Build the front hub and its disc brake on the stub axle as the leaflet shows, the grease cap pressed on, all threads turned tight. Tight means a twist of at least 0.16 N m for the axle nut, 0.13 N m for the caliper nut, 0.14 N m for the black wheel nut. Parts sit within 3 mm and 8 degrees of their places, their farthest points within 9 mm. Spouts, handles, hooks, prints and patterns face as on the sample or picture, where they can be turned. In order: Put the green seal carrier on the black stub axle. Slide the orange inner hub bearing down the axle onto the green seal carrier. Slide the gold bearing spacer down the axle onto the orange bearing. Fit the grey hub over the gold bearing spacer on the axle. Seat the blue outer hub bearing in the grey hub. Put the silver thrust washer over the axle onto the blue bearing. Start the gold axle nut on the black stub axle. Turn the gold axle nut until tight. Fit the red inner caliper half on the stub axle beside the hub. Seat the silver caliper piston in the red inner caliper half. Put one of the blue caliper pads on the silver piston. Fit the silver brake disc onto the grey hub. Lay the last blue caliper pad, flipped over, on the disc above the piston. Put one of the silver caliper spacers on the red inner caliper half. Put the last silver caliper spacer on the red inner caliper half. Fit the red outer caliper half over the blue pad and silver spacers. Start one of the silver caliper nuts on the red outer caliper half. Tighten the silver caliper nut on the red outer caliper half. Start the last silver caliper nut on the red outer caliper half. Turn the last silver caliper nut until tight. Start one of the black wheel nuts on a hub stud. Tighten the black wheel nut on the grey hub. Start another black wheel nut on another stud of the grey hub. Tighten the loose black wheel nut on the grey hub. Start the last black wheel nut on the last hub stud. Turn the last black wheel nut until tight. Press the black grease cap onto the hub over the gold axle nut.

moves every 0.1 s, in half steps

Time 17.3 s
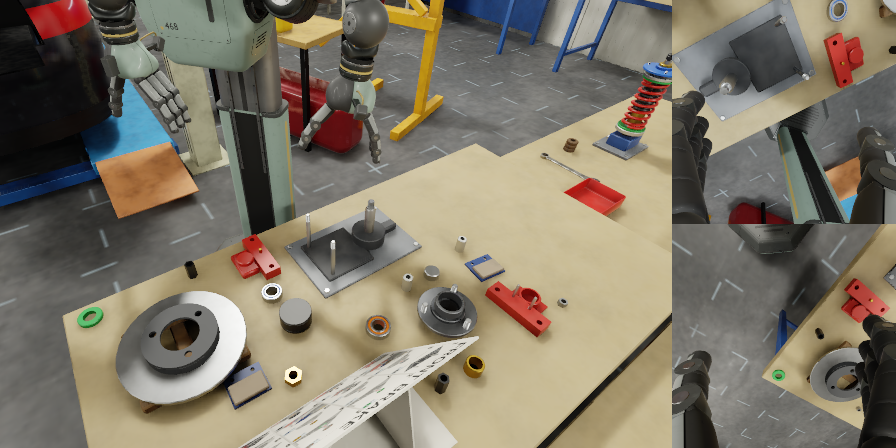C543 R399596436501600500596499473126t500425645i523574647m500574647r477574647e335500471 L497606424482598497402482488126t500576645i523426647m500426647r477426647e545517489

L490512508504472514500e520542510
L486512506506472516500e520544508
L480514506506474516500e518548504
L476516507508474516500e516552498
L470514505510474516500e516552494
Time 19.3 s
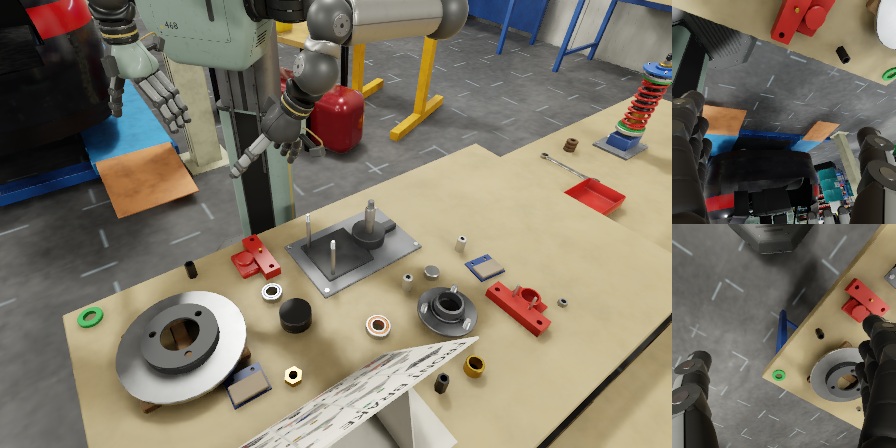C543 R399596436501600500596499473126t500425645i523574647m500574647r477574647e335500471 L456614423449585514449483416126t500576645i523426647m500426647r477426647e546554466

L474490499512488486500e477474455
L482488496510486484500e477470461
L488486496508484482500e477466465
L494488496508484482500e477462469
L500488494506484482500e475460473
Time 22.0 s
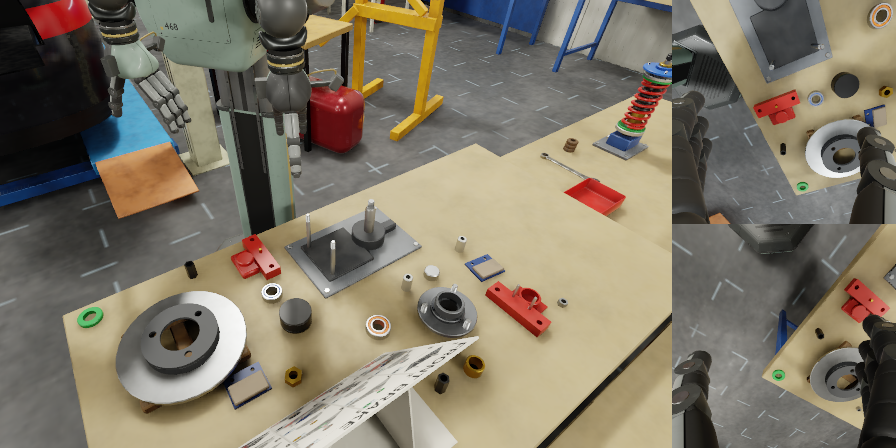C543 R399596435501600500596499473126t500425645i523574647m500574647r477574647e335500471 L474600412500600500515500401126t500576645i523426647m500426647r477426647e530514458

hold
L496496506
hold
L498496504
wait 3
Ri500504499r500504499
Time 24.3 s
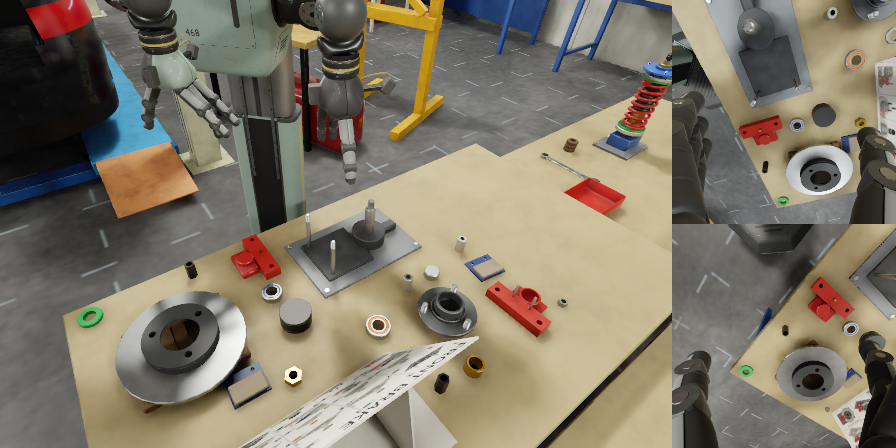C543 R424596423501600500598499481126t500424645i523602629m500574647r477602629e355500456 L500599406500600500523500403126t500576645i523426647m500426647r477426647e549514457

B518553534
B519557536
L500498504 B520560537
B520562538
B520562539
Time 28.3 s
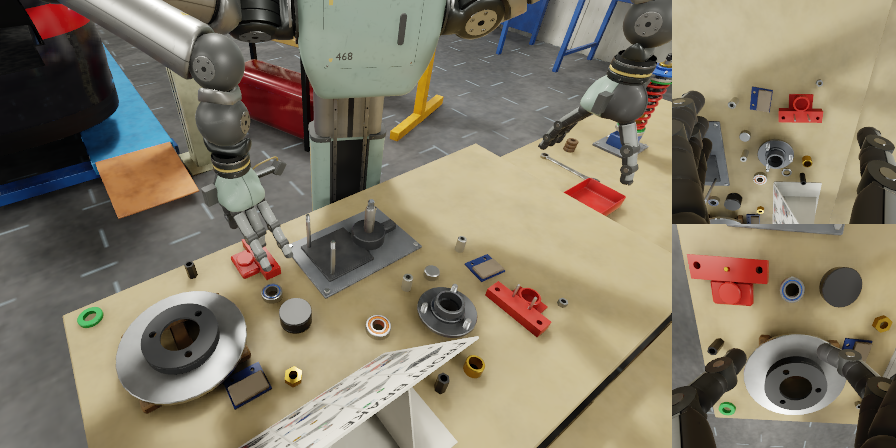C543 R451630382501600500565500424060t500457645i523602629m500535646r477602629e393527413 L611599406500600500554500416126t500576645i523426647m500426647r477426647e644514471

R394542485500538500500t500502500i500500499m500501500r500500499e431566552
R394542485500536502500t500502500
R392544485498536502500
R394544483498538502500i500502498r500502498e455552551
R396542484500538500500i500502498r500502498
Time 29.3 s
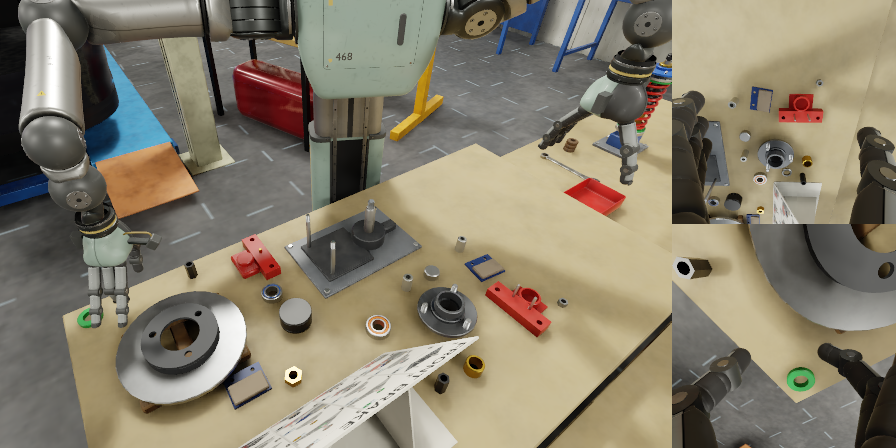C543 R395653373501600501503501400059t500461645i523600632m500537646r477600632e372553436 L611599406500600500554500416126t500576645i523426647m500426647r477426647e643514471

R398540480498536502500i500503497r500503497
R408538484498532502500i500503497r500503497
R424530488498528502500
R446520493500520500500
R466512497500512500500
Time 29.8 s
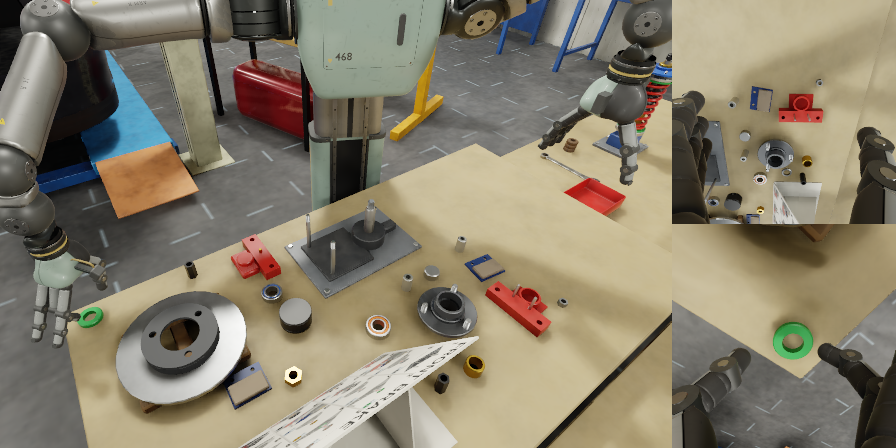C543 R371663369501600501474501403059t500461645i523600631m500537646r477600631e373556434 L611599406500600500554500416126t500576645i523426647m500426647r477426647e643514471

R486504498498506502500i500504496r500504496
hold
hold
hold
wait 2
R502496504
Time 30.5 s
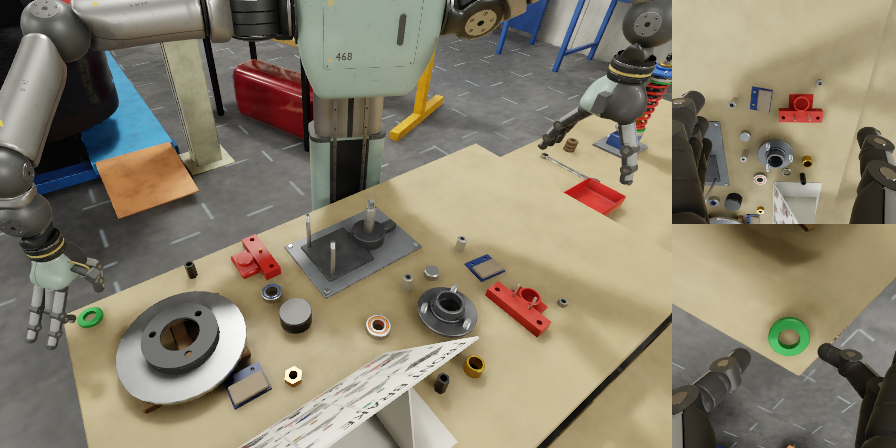C543 R370664368500600500473500404059t500461645i523600631m500537646r477600631e373556433 L611599406500600500554500416126t500576645i523426647m500426647r477426647e643514471

hold
hold
hold
R496504500
R492512496
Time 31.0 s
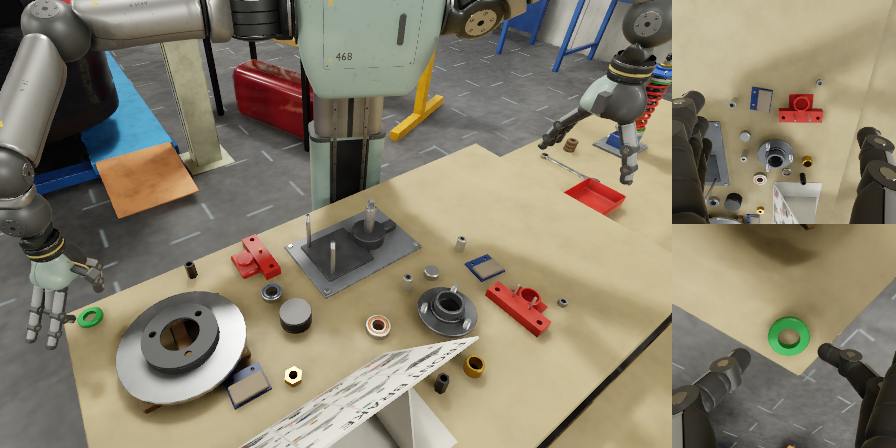C543 R369664368500600500473500404059t500461645i523600631m500537646r477600631e373556433 L611599406500600500554500416126t500576645i523426647m500426647r477426647e643514471

R492522496
R496530496e510518484
R498532502e506524488
R500528502e506518488
R502522502e508506490
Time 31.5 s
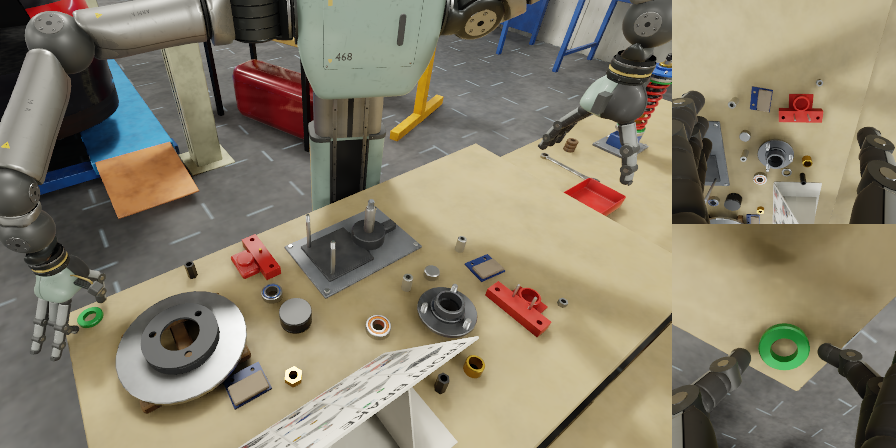C543 R368673367500600500473500404059t500461645i523600631m500537646r477600631e375560430 L611599406500600500554500416126t500576645i523426647m500426647r477426647e643514471

R502514502t500502500i500502498m500498500r500502498
R500506502t500505500m500495500
Rt500508500m500492500
Rt500510500i500503497m500489500r500503497
Rt500504500i500503498m500493500r500503498
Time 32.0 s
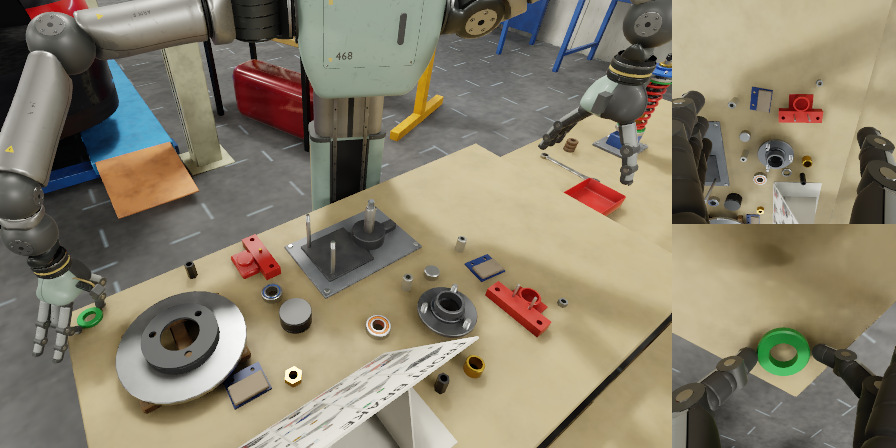C543 R368674367500600499473499404045t500469645i523599632m500531646r477599632e375560429 L611599406500600500554500416126t500576645i523426647m500426647r477426647e643514471

Rt500509498i500500499m500485497r500500499
Rt500515496i500497503m500477494r500497503
Rt500516495i500494505m500477493r500494505
Rt500517495i500494505m500477493r500494505
R502496504i500494505r500494505
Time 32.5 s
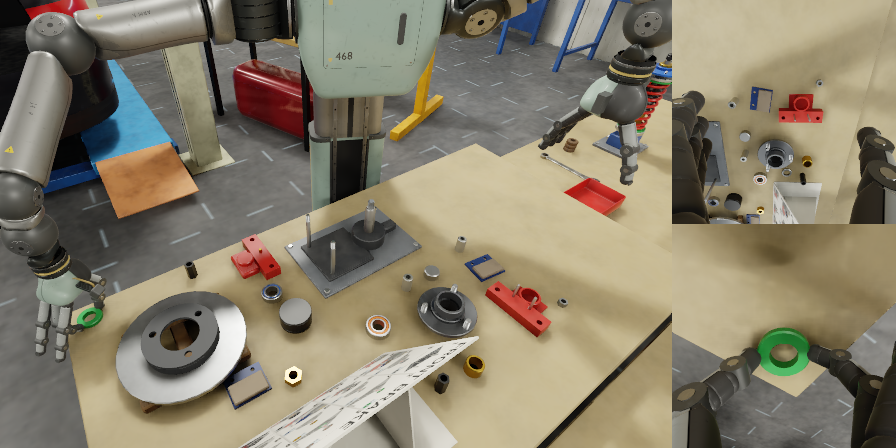C543 R368674367500600500473500404039t500471644i523594636m500528645r477594636e375560429 L611599406500600500554500416126t500576645i523426647m500426647r477426647e643514471

R502492504i500493505r500493505
R500484502t500516496
R502476502
R508460504500496500500
R520446506500492500500
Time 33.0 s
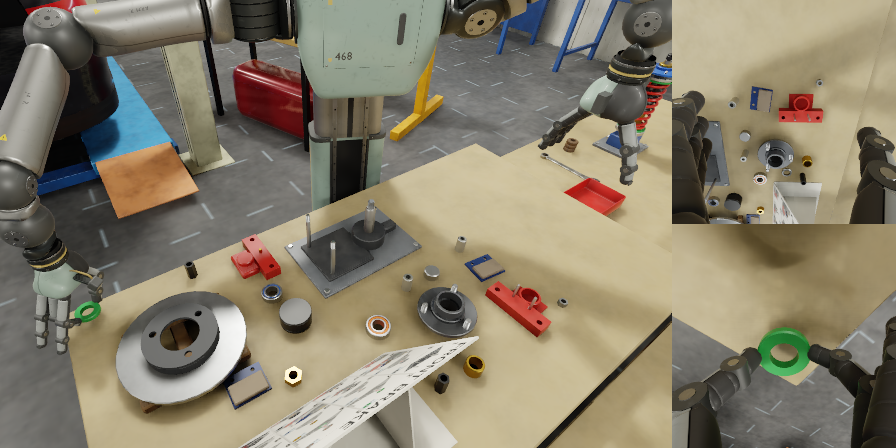C543 R369668368500600500475500403039t500471644i523589640m500528646r477589640e374559432 L611599406500600500554500416126t500576645i523426647m500426647r477426647e643514471

R544440513500484500500i500498501r500498501
R571444520500474500500
R595452526500464500500
R611460527502458500500i500497501r500497501
R615466527502458500500
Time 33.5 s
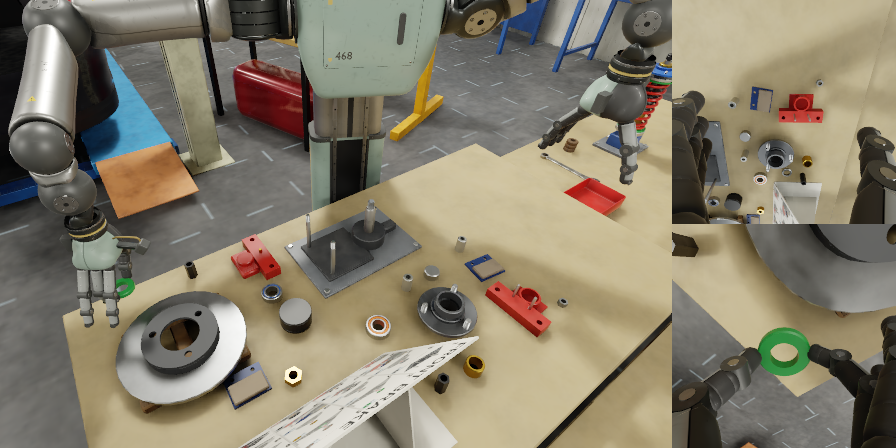C543 R392655373500600500504500400039t500471644i523585642m500528646r477585642e371556438 L611599406500600500554500416126t500576645i523426647m500426647r477426647e643514471

R617466527500456500500i500496502r500496502
R615466529500456498500i500495502r500495502e509486476 Le498500498
R615466533500456498500
R613468535502456498500i500496502r500496502
R613472537502456500500
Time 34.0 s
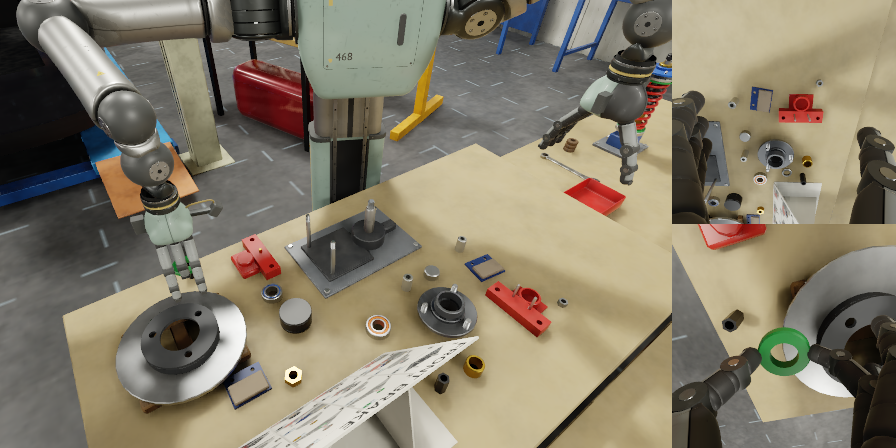C543 R423646382500600500544500410039t500471644i523579645m500528646r477579645e374553432 L611599406500600500554500416126t500576645i523426647m500426647r477426647e643514471

R613474537500456500500
R615474541500456498500e542466435
R611474545502456498500e554458429
R611474547502456500500e564464422
R609480551500456500500e574466422
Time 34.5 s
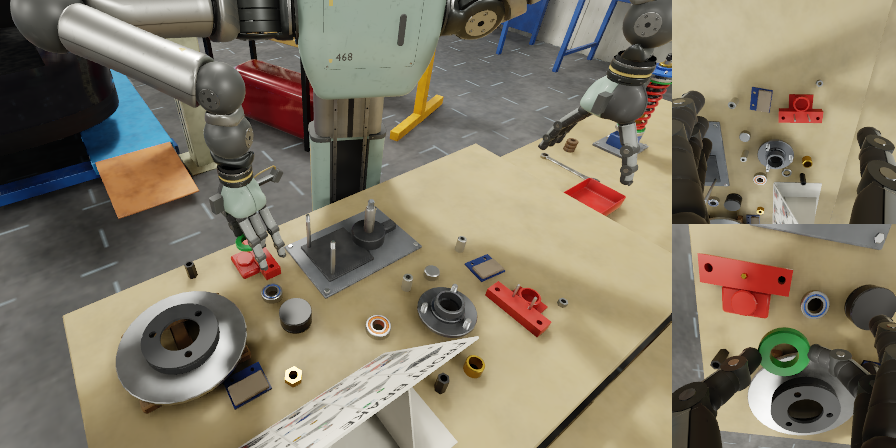C543 R454640393499600500577500436039t500471644i523578645m500528646r477578645e387545413 L611599406500600500554500416126t500576645i523426647m500426647r477426647e643514471

R609482553500454498500e592454422
R607482555502456498500e602458426
R605484560502456498500e612472431
R604486564500456498500e623480439
R604488564500454498500e633482447
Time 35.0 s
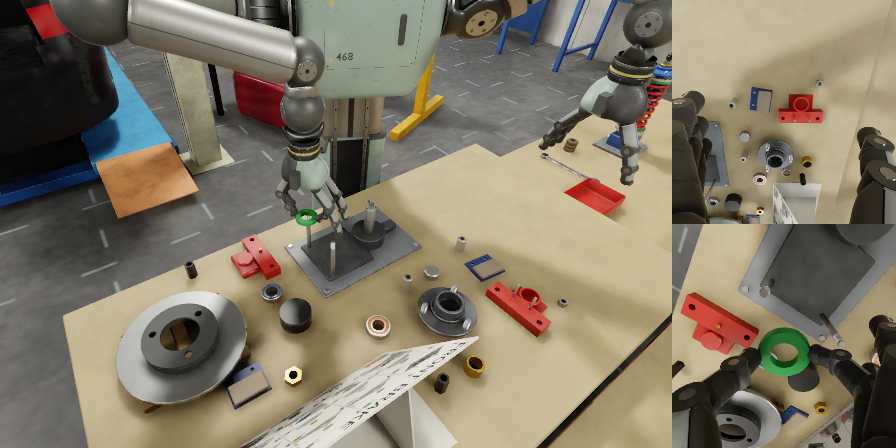C543 R484636409500600500597500474039t500471644i523578645m500528646r477578645e416535394 L611599406500600500554500416126t500576645i523426647m500426647r477426647e643514471

R604488566500454500500
R602488564500456500500
R597488560502458498500
R587490554502462498500
R567498544500470498500e594496502
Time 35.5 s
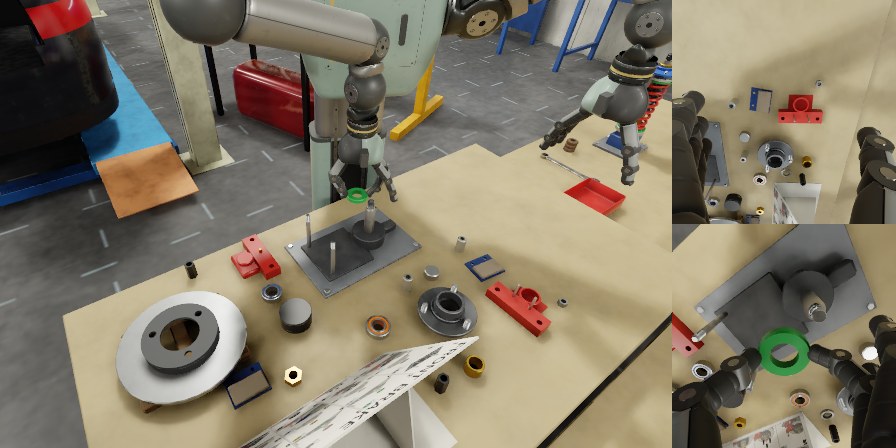C543 R510634425499600500599500513039t500471644i523578645m500528646r477578645e453533386 L611599406500600500554500416126t500576645i523426647m500426647r477426647e643514471

R551504535500478498500
R529510521500486498500
R512512510
R502508502
R498502502
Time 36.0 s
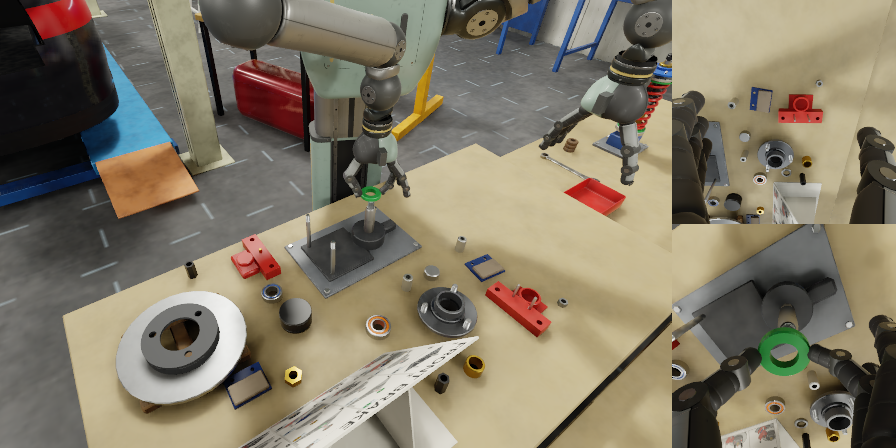C543 R516636428500600500598500521039t500471644i523578645m500528646r477578645e464534387 L611599406500600500554500416126t500576645i523426647m500426647r477426647e643514471

hold
hold
hold
hold
R496500500
R494500500
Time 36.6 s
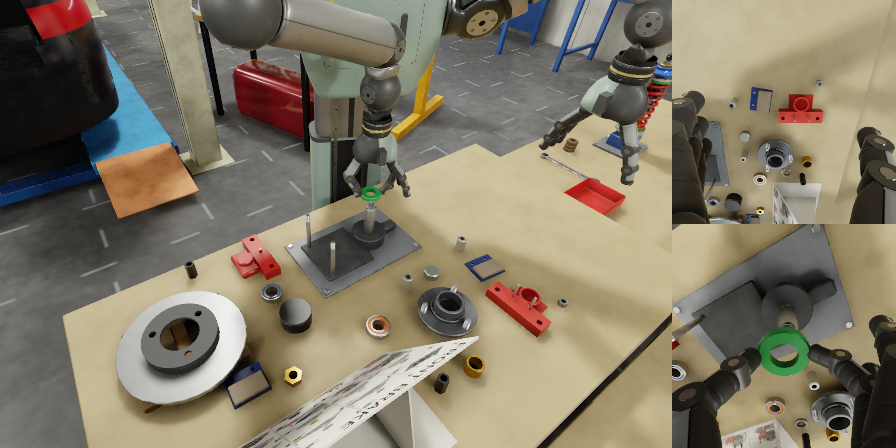C543 R516636428500600500598500521039t500471644i523578645m500528646r477578645e464534387 L611599406500600500554500416126t500576645i523426647m500426647r477426647e643514471

hold
R496498502
hold
hold
R500504504
R504510508
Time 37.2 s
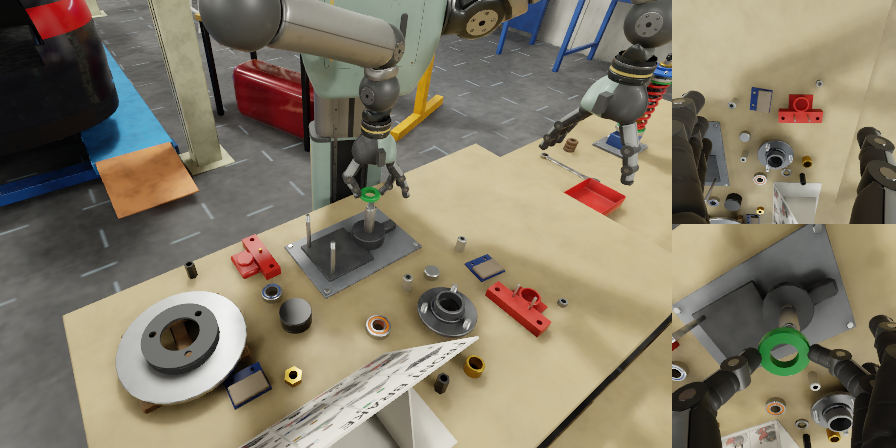C543 R516637428500600500598500521039t500471644i523578645m500528646r477578645e464534387 L611599406500600500554500416126t500576645i523426647m500426647r477426647e643514471

R504514508
R504514508
R502516506
R498522504
R496526502
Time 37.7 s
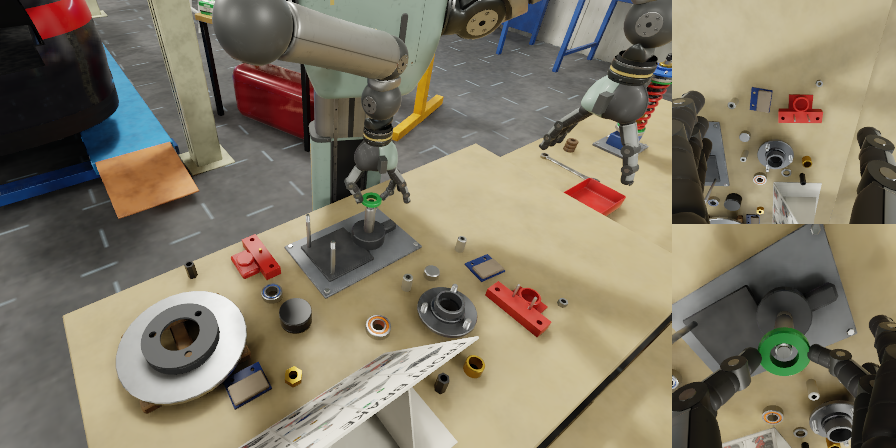C543 R517643430500600500598500521039t500471644i523578645m500528646r477578645e467539386 L611599406500600500554500416126t500576645i523426647m500426647r477426647e643514471

R498528502
R498524502
R498522502
R498526502
R498532502
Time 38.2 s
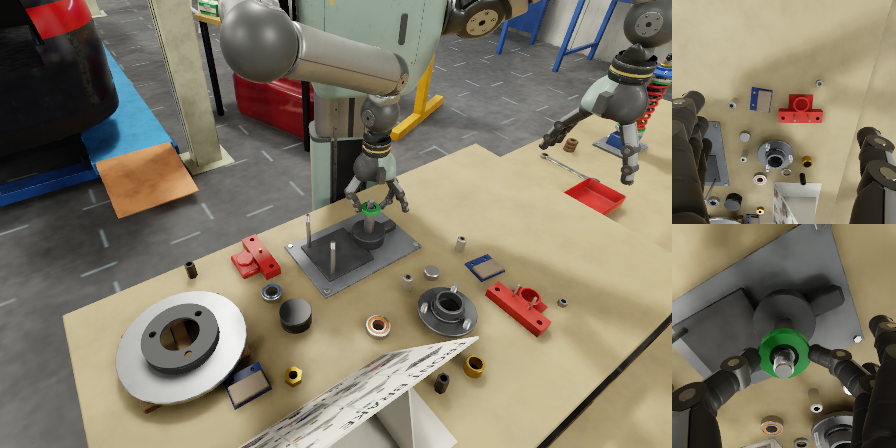C543 R517649430500600500598500521039t500471644i523578645m500528645r477578645e469544386 L611599406500600500554500416126t500576645i523426647m500426647r477426647e643514471

R498540502e512528502
R498544502
R498544502
R498542504500500500500
R498538504
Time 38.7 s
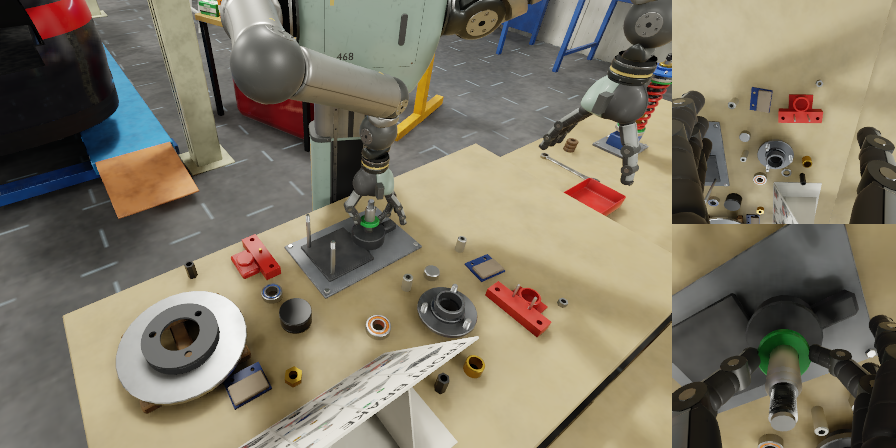C543 R517660430500600500598500521039t500471644i523578645m500528645r477578645e471552385 L611599406500600500554500416126t500576645i523426647m500426647r477426647e643514471

R498532502
R498526504
R498520504
R498514502
hold
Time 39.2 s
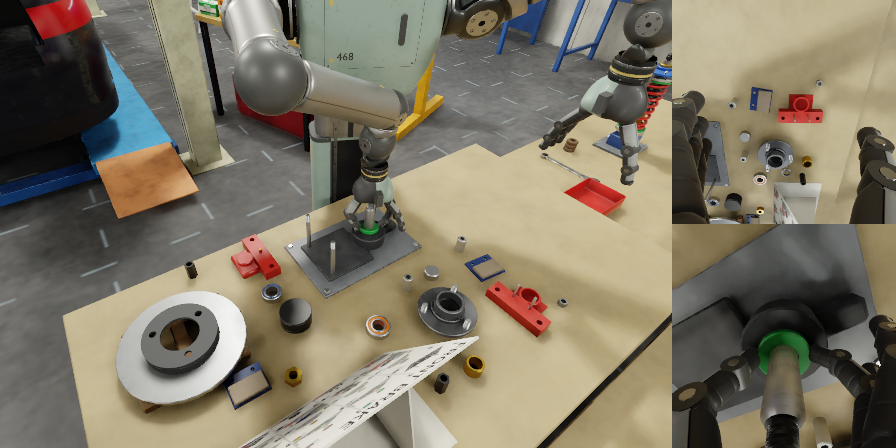C543 R517664429500600500598500521039t500471644i523578645m500528645r477578645e471556385 L611599406500600500554500416126t500576645i523426647m500426647r477426647e643514471

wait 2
R498502504t500508498m500488497
R498498504t500501500m500499500
Rt500499500m500501500
hold
Rt500499500
Rm500501500
Rt500495500i500502499m500505500r500502499
R498498502t500492500i500513493m500508501r500513493
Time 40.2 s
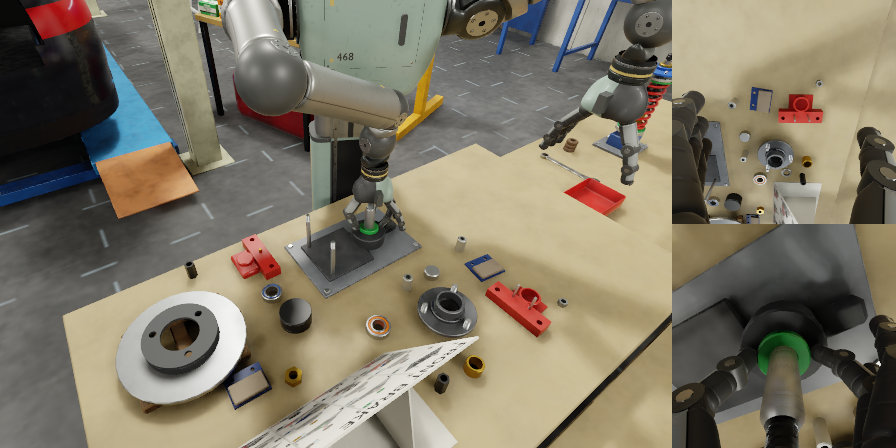C543 R517664430500600500598500521048t500467645i523579645m500532646r477579645e472556385 L611599406500600500554500416126t500576645i523426647m500426647r477426647e643514471

R498488500i500518489m500506501r500518489
R498476496500496500500t500496500i500518488r500518488
R500468480500482500500i500512491r500512491
R501466460500466500500t500498500i500508494m500502500r500508494e476456497
R503482438500448500500t500497500m500504500e470460497
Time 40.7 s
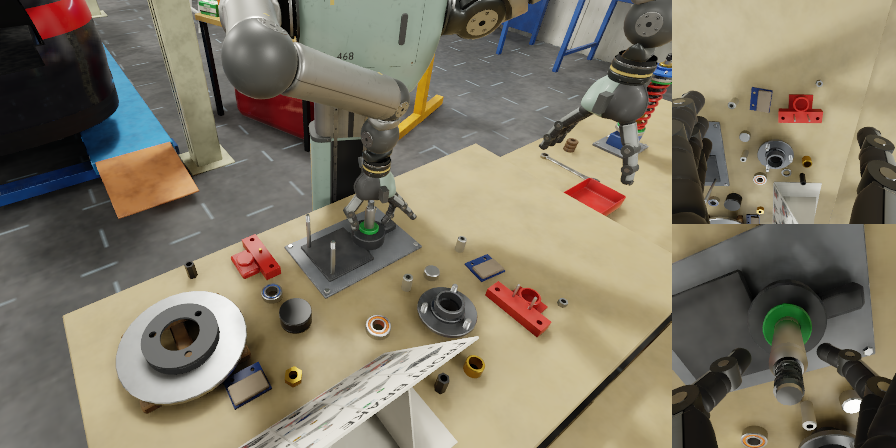C543 R517657423500600500592500538058t500461645i523601630m500537647r477601630e468550385 L611599406500600500554500416126t500576645i523426647m500426647r477426647e643514471

R504498420500434500500i500502498m500503500r500502498e468470497
R504508412502428500500
R504508410502426500500i500501499r500501499
R504508412500426500500
R504506414500424500500i500503497r500503497e496480502
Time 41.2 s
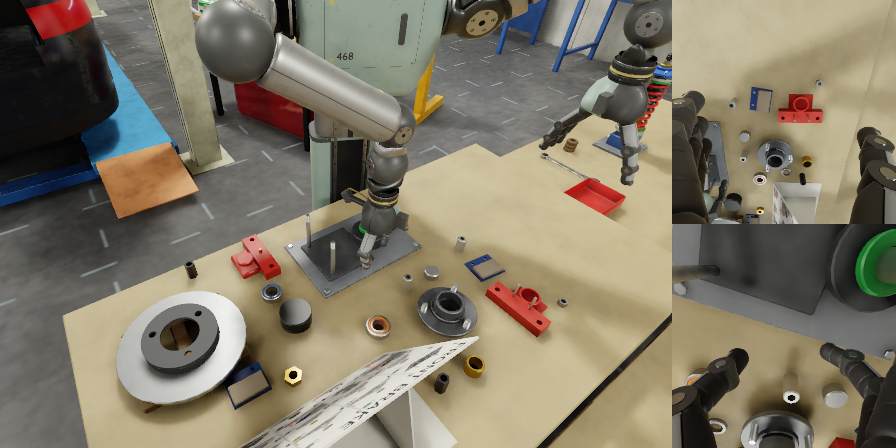C543 R519660399500600500548500588063t500459645i523601631m500539647r477601631e461544384 L611599406500600500554500416126t500576645i523426647m500426647r477426647e643514471

R504506412500424500500i500503497r500503497e506480504
R504508412500426498500e510484504
R504508412500426498500i500503497r500503497
R504506412500426500500e514502502
R504506418500430500500e514518500
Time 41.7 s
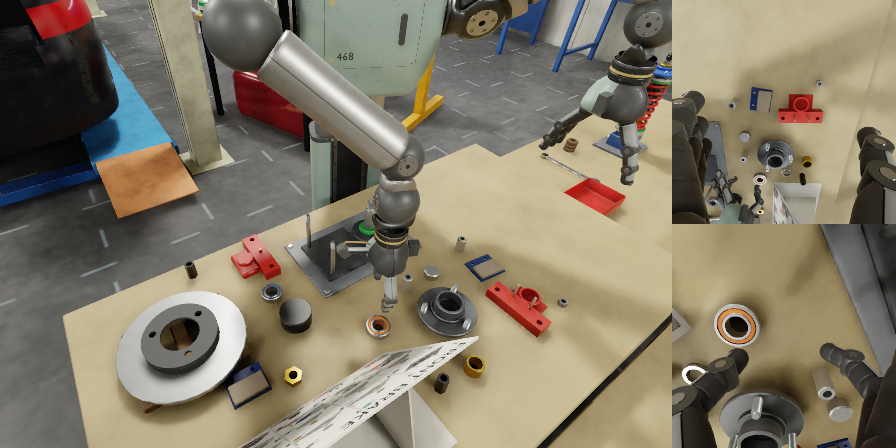C543 R521661375500600501481499598063t500459645i523600632m500539647r477600632e464540385 L611599406500600500554500416126t500576645i523426647m500426647r477426647e643514471

R504506426500436500500i500503498r500503498e504530496
R503504446500452498500e502532496
R499502468498470498500i500503497r500503497e502524498
R500500486498484500500e500516498
R498498498i500501499r500501499e504506500
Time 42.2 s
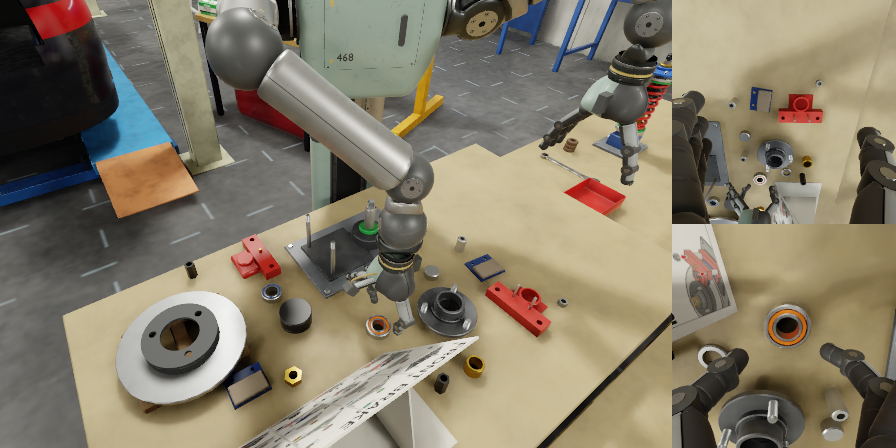C543 R521662364500600500451500587063t500459645i523603629m500539647r477603629e464546385 L611599406500600500554500416126t500576645i523426647m500426647r477426647e643514471

Re502502500
hold
R498500502
R492506502
R486512502
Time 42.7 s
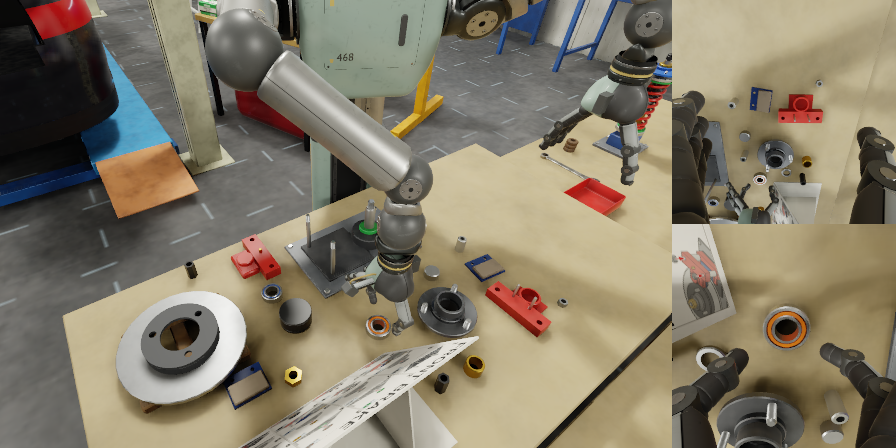C543 R521664364500600500451500587063t500459645i523603629m500539647r477603629e464547385 L611599406500600500554500416126t500576645i523426647m500426647r477426647e643514471

R484522502
R488530502
R492534502
R496530502
R498522502
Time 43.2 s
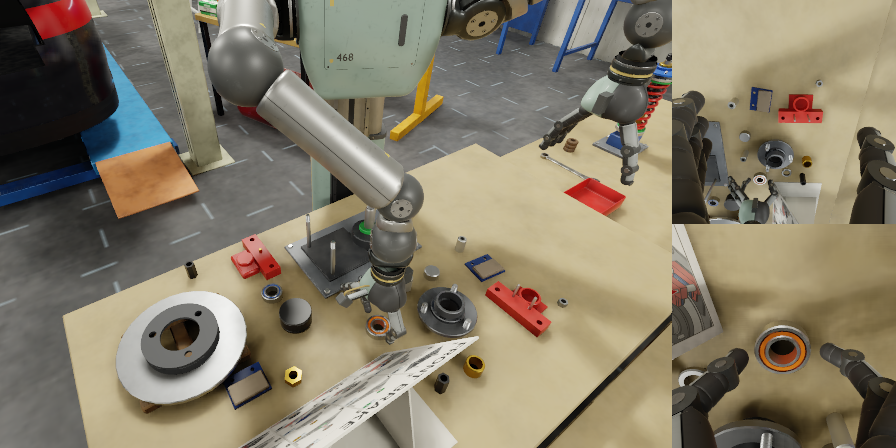C543 R519672364500600500451500587063t500459645i523603629m500539647r477603629e464552384 L611599406500600500554500416126t500576645i523426647m500426647r477426647e643514471

R500516502t500502500m500498500
Rt500505500m500495500
Rt500509500m500491500
Rt500511500m500489500
Rt500502500m500496500
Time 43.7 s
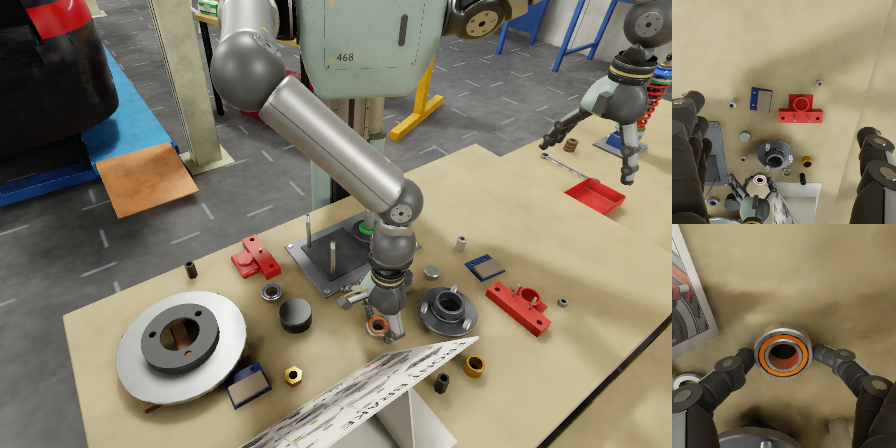C543 R519673364500600500451500587047t500467645i523603629m500531647r477603629e464554384 L611599406500600500554500416126t500576645i523426647m500426647r477426647e643514471

Rt500510498i500496503m500484496r500496503
Rt500520494i500494505m500469489r500494505
Rt500528491i500494505m500460483r500494505
Ri500494505m500462484r500494505
R498494502t500529490i500494505m500460482r500494505
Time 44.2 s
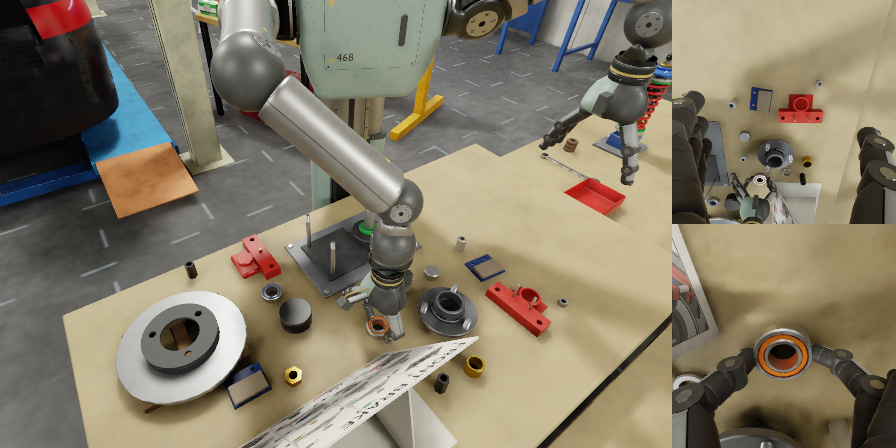C543 R519673364500600500451500587044t500468644i523595635m500529646r477595635e464554384 L611599406500600500554500416126t500576645i523426647m500426647r477426647e643514471

R498490502i500493505r500493505
R498484502i500493504r500493504
R498478502i500493504r500493504
R498464502i500493504r500493504
R496446504i500493504r500493504
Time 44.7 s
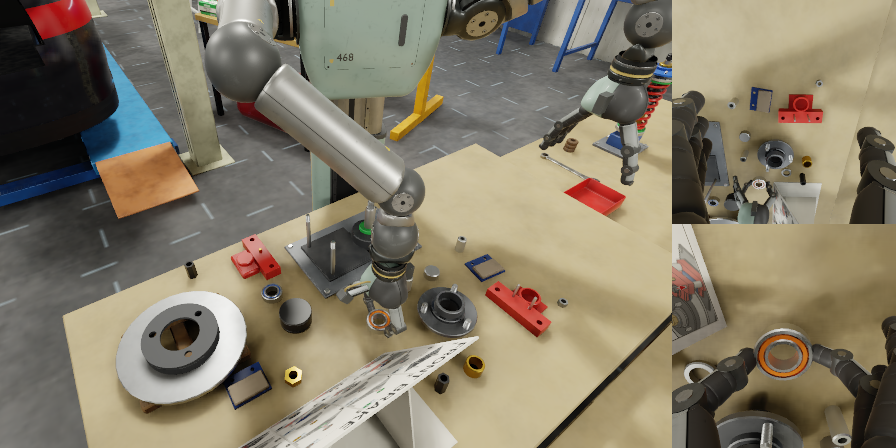C543 R519667364500600500451500587043t500468644i523585642m500529646r477585642e463550384 L611599406500600500554500416126t500576645i523426647m500426647r477426647e643514471

R496428512500496500500i500493504r500493504
R497416526500492500500e484438506
R497412548500484500500e482428510
R496418572500476500500
R494438594500468500500
